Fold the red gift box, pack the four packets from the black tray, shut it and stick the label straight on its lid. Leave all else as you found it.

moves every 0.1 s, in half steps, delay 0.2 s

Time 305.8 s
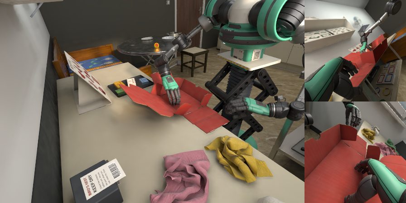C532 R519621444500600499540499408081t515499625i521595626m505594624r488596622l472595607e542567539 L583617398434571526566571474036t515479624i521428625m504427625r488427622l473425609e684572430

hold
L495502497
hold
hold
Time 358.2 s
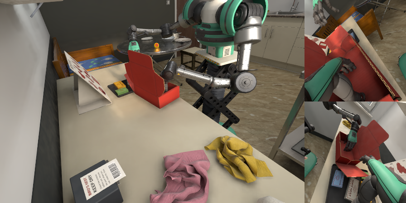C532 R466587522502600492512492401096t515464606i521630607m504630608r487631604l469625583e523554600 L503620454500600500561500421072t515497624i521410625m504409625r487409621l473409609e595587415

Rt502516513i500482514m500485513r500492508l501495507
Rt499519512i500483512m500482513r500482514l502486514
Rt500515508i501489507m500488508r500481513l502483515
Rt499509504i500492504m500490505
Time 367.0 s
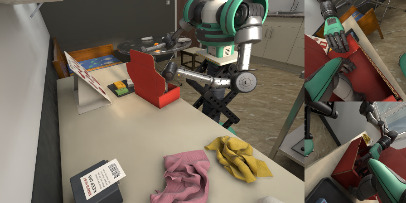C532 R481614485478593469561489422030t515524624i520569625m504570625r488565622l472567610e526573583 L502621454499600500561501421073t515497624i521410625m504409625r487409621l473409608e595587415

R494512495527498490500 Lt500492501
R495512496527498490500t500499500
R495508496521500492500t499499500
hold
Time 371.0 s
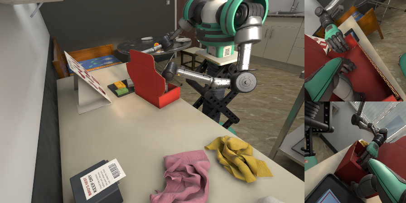C532 R479617487508595470561471426004t515537622i520556624m505557623r487558621l472561609e520573571 L502621453499600500561500421072t515497624i521410625m504409625r487409621l473409608e595587415

R498500499500500500500m500495497 Lm500501501
Lt499491501
Lm499501501
hold
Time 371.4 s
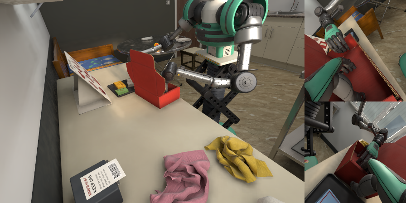C532 R479617487508595470562472426004t515537623i520556624m505557623r487558621l472561609e519573571 L502621453499600500561500421072t515497624i521410625m504409625r487409621l473409608e595587415

hold
Rt502512496i500494498m500497499r500497499l500499500
Rt500501500i500499500m500499500r500499500l501500500 Lt500492500m500501501
Rt500499500i500501500m500501500r500501500l500501500
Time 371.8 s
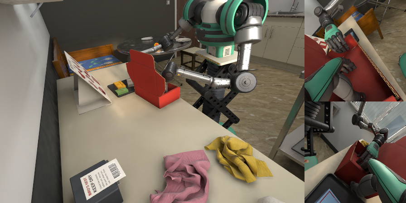C532 R479617487507595470562472426004t515537623i520556624m504557623r487558621l472561609e519572571 L502621454499600500561500421072t515497625i521410625m504409625r487409621l473409608e595587415

Rt500499500i500502500m500502500r500502500l500502500
Rt500499500m500502500r500502500l500502500
hold
R499500497492504503500
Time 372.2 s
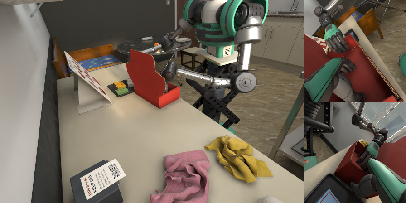C532 R479617487507595470561472426009t515535623i521559625m504559624r487560622l472563610e519573571 L502621454499600500561500421073t515497624i521410625m504409625r487409621l473409608e595587415

R502494496484510510500t500500499m500499499
R506488496478510518500t500500499
R505486498478510523500
R504486500480510524500 Lm500501501
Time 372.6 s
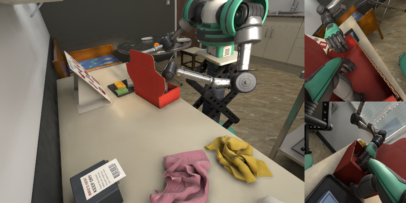C532 R479616487501593463559470426012t515532623i521559625m504559623r487560622l473564610e522574574 L502621454499600500561501421073t515497624i521410625m504409625r487409621l473409608e595587415

R504484502480510524500t500504499
R502486501480510524500t500505499
R502486501480510524500
R502490501485508517500t500506499
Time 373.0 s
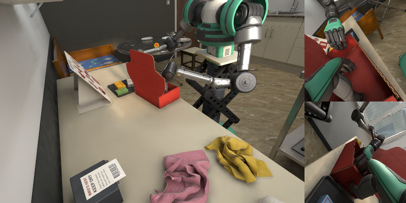C532 R480612487482585451560469426013t515531623i521559625m504559623r487560622l473564610e530577582 L502621454499600500561501421073t515497624i521410625m504409625r487409621l473409608e595587415

R500494500491504509500t500506498
hold
hold
Rt500498501i500497500m500499502l500494500
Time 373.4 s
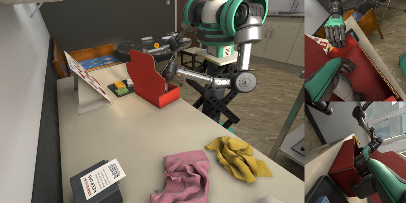C532 R479610487471578444559469426011t515533623i521559625m504559623r487561622l473564610e536578587 L502621454499600500561501421073t515497624i521410625m504409625r487409621l473409608e595587415

Rt500496502
Ri500496501m500498502l500493499
Ri500496501m500496501l500494499 Lt500492501
Ri500495500m500495500
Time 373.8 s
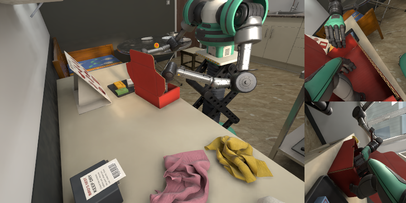C532 R480610487471578444559469426013t515530624i521556625m504558625r487561622l473558610e536579587 L502621454499600500561501421073t515497624i521410625m504409625r487409621l473409608e595587415

R498502499i500495499m500494500
Rt500505499m500499499r500499500l500496500
Rt501510498i500495498m500499498
Rt501512497i500494498m500498498r500498499
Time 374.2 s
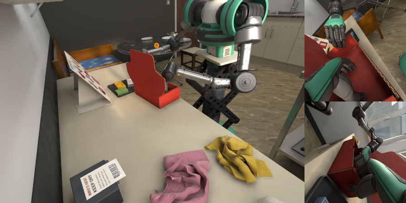C532 R480610487471578444560469426009t515529625i521552626m504554626r487561622l472553609e536579587 L502621454499600500561500421072t515497625i521410625m504409625r487409621l473409608e595587415

hold
R498506499i499493497m500495498l500499500 Lt500493500
R498514499
R498522499
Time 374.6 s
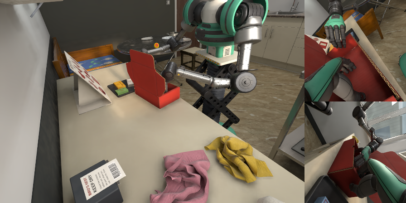C532 R480610487471578444559469426007t515532624i521551626m504555625r487560621l473550609e536579587 L502621454499600500561500421072t515497625i521410625m504409625r487409621l473409608e595587415

R498528499t502511497i500493497
R498534499t504512497i500491497
R499534497t506513497m500494498
R499542497t505513497m500495498
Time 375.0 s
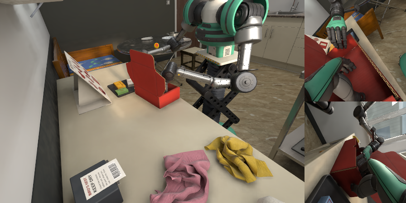C532 R480612487470577444560469426005t512533623i521551625m504555625r487560621l472549609e536579587 L502621454499600500561501421072t515497624i521410625m504409625r487409621l473409608e595587415

R497548496 Lm500502500
R497548496 L500522500
R497546496 Lm501502500
L498522499
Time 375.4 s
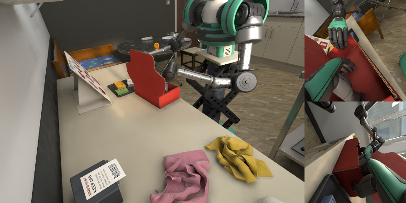C532 R480614487468575442560469426004t509535623i522552626m503556626r487560621l466551609e538580587 L503621454498600499562501421072t514497624i521410625m503409625r487409621l473409608e595587415

R495542496507498490500 Lt502494501
Lt503494501m502502501
hold
R496534494 L498498499t502493500i500506500m501506500r500506500l499505501
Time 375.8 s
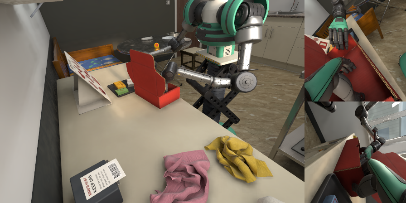C532 R480614487468575442560469427004t509535623i522552626m503556626r487561621l462551609e538580586 L503621454499600499562500421072t514497624i521410625m503409625r487409621l473409608e595587415

R496528494 L500456500t501489500m500511500
R497520496 L495412496t500497500i500506500m500505500r500505500l499504500
R497512496 L497392492500498500500t500497500i500505500m500504500r500505500l499499499
R498510495 L503400475501490498500t500491499i500506500m500502500l499500498
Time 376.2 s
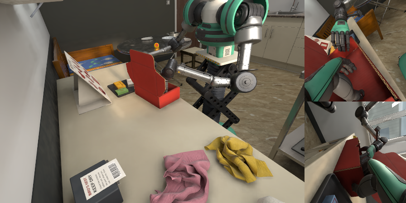C532 R480614487468575442560469427004t509535623i522552626m503556626r487560621l462551609e538580587 L503615454499600500561500421057t515489625i521415625m504417625r487414621l473416611e594587414

R498510495 L515418449501476498500t500500499i500502500r500502500l499494498
R507510481504502495500 L525438423501464498500t500497500i500503500m500502500r500501500l500500498e532490478
R518512456504504495500 L532460407501456498500t500503500i500499500m500501500e553492481
R527510433503506495500 L533472401501454498500e561492482
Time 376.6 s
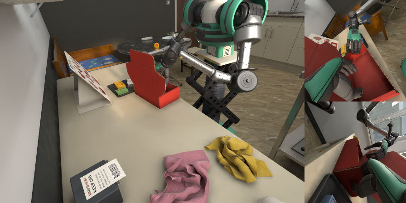C532 R479614487470577443560469426005t510534623i522552626m503556626r487560621l463551609e537580586 L505595447499600500570500429050t515485624i521420625m504419625r488418621l472414609e591584409

R527510424502508496500 L533476396498452499500t500502500i500499500e558490485
R522510424502510496500 L533476396498452499500
R518510424502510496500 L535476397499452497500
R515510425502510496500 L534476399499452497500
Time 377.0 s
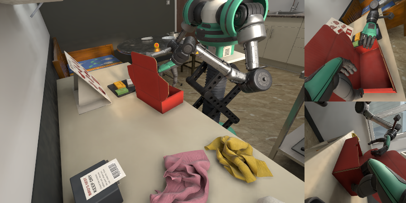C532 R483614476468577445556469423005t510534624i522551626m503555626r487560621l463551609e537582581 L511589429499600500588501452051t515486624i521420625m504420625r488419621l473417609e603582406

R514510423502510496500 L532476398499452497500
R510510427502510496500t506513496i498493497m501495498r501499500l509498500 L533476396498452499500e525498503
R508510435501508498500 L534476394498452499500
R509510453501506498500 L535476397499452497500
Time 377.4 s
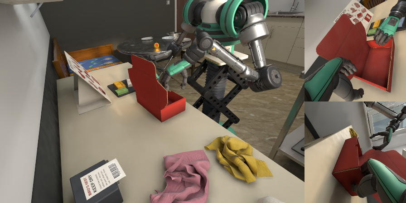C532 R487614458463577448550469419005t510534624i522551626m504555626r487560621l463551609e536585572 L520582405500600500599500489052t515487624i521420625m504420625r488419621l473417609e612580405

R505510476 L533476396499450497500
L526482420498462499500
L513492458498480499500
hold
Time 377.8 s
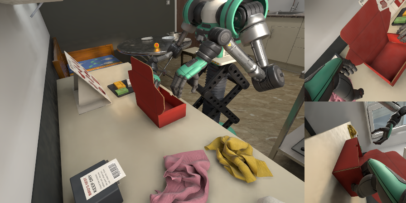C532 R487614451461577449547469417005t510534623i521552626m504556626r488561622l463551610e536586565 L527577384500600500597500523052t515487624i521420625m504420625r488419621l473417609e615579404

L497502496
hold
R498500499500500500500
hold
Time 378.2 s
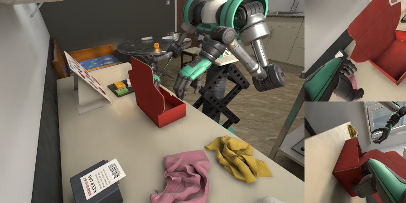C532 R487614451461577449547469417005t510534623i521552626m504556626r488561622l463551610e536586565 L528577382501600499596500528052t515487624i521420625m504420625r488419621l473417609e615579404

hold
Rt504513497l506498500
hold
R500500500500500500500
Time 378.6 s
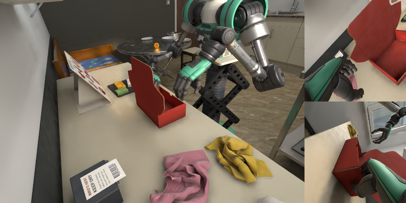C532 R487614451460576449547469417005t511534623i521552626m504556626r488560622l464551610e536586565 L528577381501600499596499528052t515487624i521420625m504420625r488419621l473417609e615579404

hold
Rt504513496i500492497l505499499
hold
Rt503510497i500493498m500496498l503499500
